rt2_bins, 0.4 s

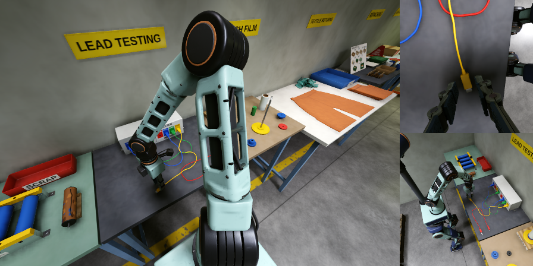R 376 64 60, 0 0 -100, -97 -26 0, 33. Base. Camera -11 90 683, 62 -40 -68, -54 -84 0

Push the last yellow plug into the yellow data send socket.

0 128 128 105 128 128 128 194 128 128 128
